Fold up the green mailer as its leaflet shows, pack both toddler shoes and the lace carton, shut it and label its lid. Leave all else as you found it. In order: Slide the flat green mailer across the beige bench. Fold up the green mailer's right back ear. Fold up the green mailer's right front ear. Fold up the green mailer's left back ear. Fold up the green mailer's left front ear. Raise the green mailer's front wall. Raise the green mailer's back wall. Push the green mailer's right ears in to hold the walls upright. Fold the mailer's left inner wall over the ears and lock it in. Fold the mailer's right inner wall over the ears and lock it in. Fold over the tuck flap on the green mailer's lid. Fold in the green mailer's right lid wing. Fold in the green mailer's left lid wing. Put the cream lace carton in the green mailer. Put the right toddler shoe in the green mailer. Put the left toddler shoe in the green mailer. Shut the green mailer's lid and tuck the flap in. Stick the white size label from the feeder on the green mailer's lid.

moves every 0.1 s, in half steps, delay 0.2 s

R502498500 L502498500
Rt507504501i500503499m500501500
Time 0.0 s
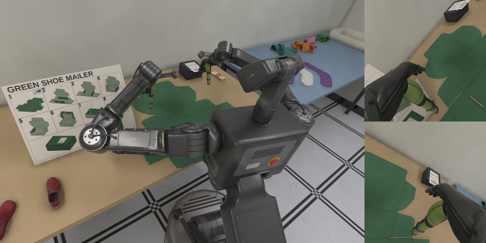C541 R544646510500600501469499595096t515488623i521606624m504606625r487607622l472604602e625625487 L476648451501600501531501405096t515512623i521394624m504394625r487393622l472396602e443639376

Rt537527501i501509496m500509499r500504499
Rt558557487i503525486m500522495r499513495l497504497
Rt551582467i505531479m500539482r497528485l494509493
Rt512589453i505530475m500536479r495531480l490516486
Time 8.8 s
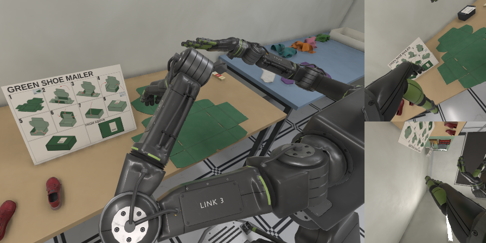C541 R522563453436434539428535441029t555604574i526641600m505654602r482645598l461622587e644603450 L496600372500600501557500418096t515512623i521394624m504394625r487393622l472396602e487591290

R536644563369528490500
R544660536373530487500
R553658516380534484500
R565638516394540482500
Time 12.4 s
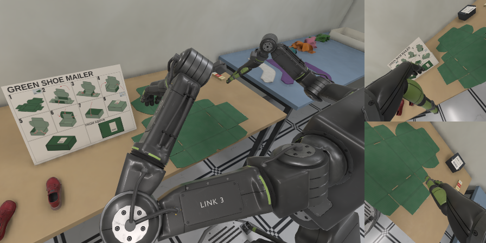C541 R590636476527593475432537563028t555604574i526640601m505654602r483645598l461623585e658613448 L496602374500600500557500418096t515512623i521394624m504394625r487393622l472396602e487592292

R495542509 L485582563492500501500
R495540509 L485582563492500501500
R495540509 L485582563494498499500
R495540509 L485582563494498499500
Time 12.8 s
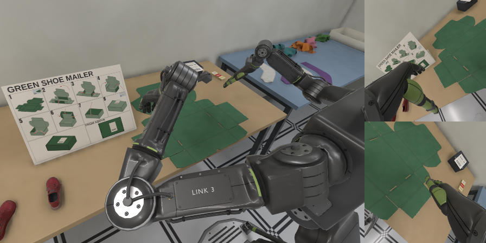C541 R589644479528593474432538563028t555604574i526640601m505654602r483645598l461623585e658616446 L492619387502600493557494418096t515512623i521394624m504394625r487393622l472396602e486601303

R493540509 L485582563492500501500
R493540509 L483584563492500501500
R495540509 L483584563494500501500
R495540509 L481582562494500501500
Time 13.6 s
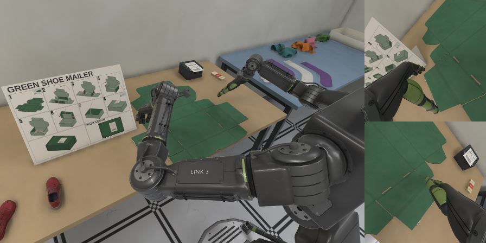C541 R585662483528593474432538563028t555604574i526640601m505654602r483645598l461623585e654621444 L484656415503598481558483420096t515512623i521394624m504394625r487393622l472396602e493617328

R498510500 L480536525
R500502498 L491510507
hold
hold
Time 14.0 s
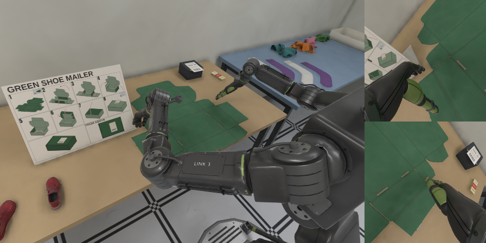C541 R585667485528593475432538563028t555604574i526640601m505654602r483645598l461623585e653623443 L479670424503598480558482421096t515512623i521394624m504394625r487393622l472396602e498620337

hold
L500498500
hold
L502496500e492484503
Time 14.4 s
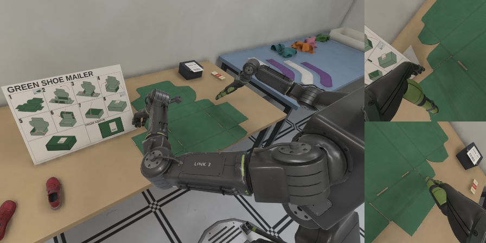C541 R585668485528593475432537563028t555604574i526640601m505654602r483645598l461623585e653623443 L478670424503598481558483420096t515512623i521394624m504394625r487393622l472396602e498620337

Le484470504
Le484468504
Le490476503
hold
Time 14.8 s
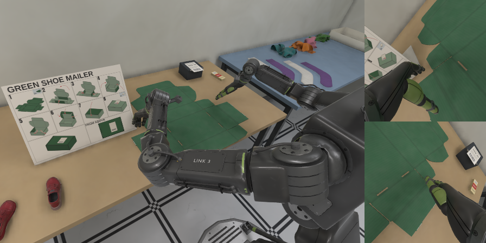C541 R585668485528593475432537563028t555604574i526641601m505654602r483645598l461623585e653623443 L478670424503598481558483420096t515512623i521394624m504394625r487393622l472396602e496617337

Ri500503496
hold
hold
R501524504 L498524500
R501548508 L498548502
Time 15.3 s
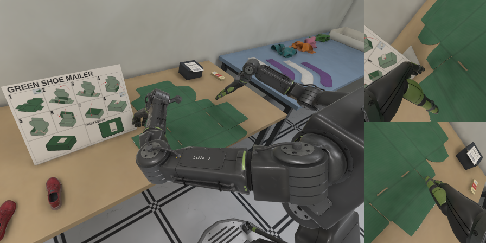C541 R585668485528593475432537563028t555604574i526641601m505654602r483645598l461623585e653622443 L478669424503598481558483421096t515512623i521394624m504394625r487393622l472396602e495614337

R503548506 L500548502
R502530502 L500528500
R502512500 L501516496
hold
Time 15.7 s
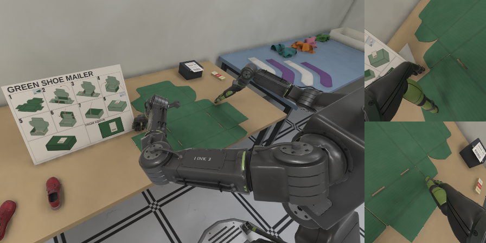C541 R585675486528593475432538563028t555604574i526641601m505654602r483645598l461623585e652625441 L478677425503598481558483421096t515512623i521394624m504395625r487393622l472396602e497617339

Lm501496501
Rm499500500
Lm501495501
R500504498 Lm501494500
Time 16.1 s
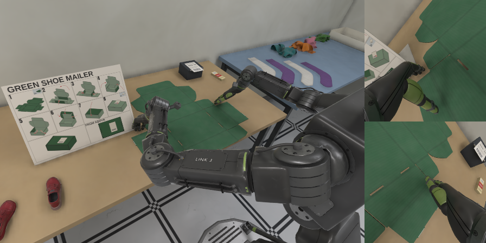C541 R585677486527593475432537563029t555604574i526641601m505654601r483645598l461623585e652625441 L478677426502599483558485420096t515512623i521394624m504397625r487393622l472396602e497617338

R500508498m499499500 Lm501493500
Lm501492500
R500506500m499498501
R500504500m500498502 Lm501492500
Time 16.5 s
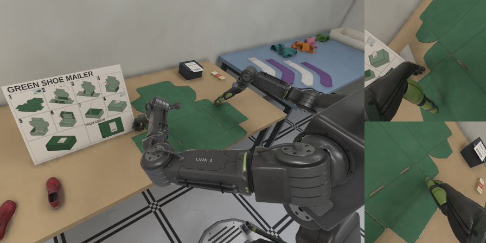C541 R585677486527593476431536563029t555604574i526641600m504654600r483645598l461623585e652625441 L478677426501599483559486420096t515512623i521394624m504396625r487393622l472396602e497617338

Rm499500500 Lm501491500
R501502494m500501500 L505512493m501491499
R498500476 L520508483m501490499
R498498458m500499502 L534504470
R514496443m501496505 L544502457m503495500
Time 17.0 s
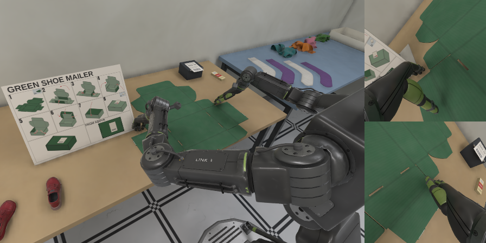C541 R585678486527593476431536563029t555604574i526641600m504654600r483645598l461623585e652626441 L478677425501599483559486420096t515512623i521394624m504396626r487393622l472396602e497617338

R534496434m502495506 L546500442m503502501e485500454
R544498432m502495506 L547500436m502506502e484498450
R546500432m502496505 L547500436m501507502e488500451
R547500434m502496505 L545502436m500508502e493500453
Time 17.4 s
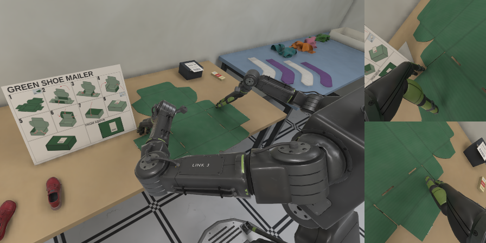C541 R587677476527593476432536563029t555604574i526641600m503655600r483645598l461623585e660629438 L485677418502598482559485420096t515512623i521394624m505383624r487393622l472396602e494618330

R545500436 L541502439m500509501
R543500439m501497504 L540502441497502496500m499509501
R539498450m501497503 L537496450m499507501
R527480492498496500500m501496504 L527466476498504498500i500501501m499505501
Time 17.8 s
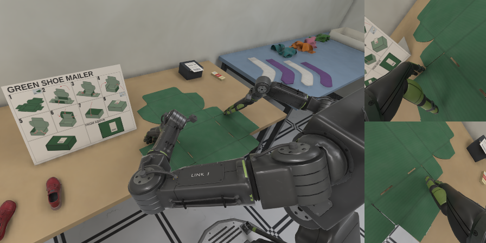C541 R597677462527593476431536563029t555604574i526641600m505653602r483645598l461623585e673631434 L494677405502598482558484420096t515512623i521394624m505390625r487393622l472396602e492618319

R515466534499490504500m501497503 L521438503502508498500
R510480549500480512500m499498501 L533446517508518497500m500499500
R508504541503472518500m499505494 L555474518510528498500m500497500
R509514533505468521500m499506492 L567488514514534498500i500498499m500497499
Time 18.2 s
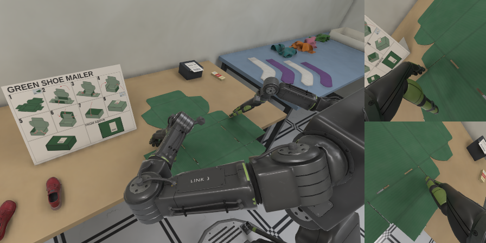C541 R602674460526594477429535561026t555604574i526641600m506647609r483645598l461623585e680628433 L500671400502598482555484418096t515512623i521396625m504397626r487393622l472396602e491616315

R511514533507468521500 L571492511514534498500
R509516533505468521500 L569494512514534498500e502504502
R507518535505468521500 L567496514514534496500e503504506
R507518535505468521500 L563496515514534496500e503508506
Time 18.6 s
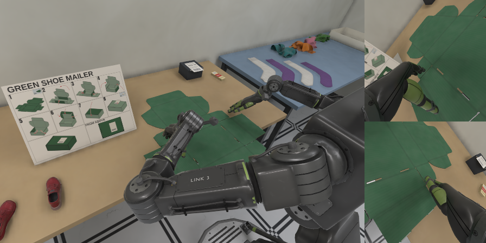C541 R604676469517597485413522544027t555604574i526641600m505649607r483645598l461623585e685626432 L513667404500600491535491407096t515512623i521397625m504394625r487393622l472396602e491617314

R509518533507468519500 L567496512514534498500e505510507
R509518533507468519500 L567494512516532498500
R507516535505468521500 L567494512516532496500
R507516535505468521500 L565496512514534498500
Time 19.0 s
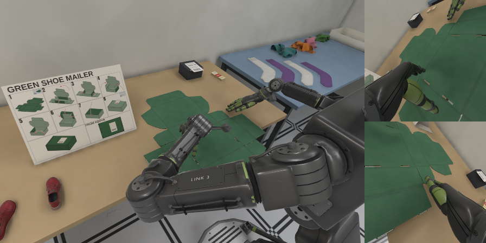C541 R605680477505599491403507522027t555604574i526641600m505650606r483645598l461623585e685627432 L528667408501600501509501400096t515512623i521398625m504394625r487393622l472396602e492618316

R509518535507468519500 L565494514514534498500
R509518535507468519500 L565494512514532498500
R507518533507468519500 L565496512514534496500
R504522528507472517500 L565498512514534496500
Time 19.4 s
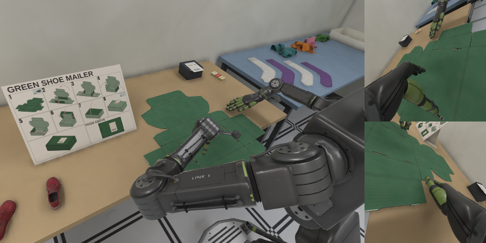C541 R606685485491599494400491498027t555604574i526641600m505650606r483645598l461623585e679629433 L542666412504599511484511402096t515512623i521398625m504394625r488393622l472396602e494621319

R501526518504478514500 L562500509514532498500
R499516508503488508500 L552520496510522498500
R500502502502496502500 L538536484506512499500
R502496498 L520526483504506499500
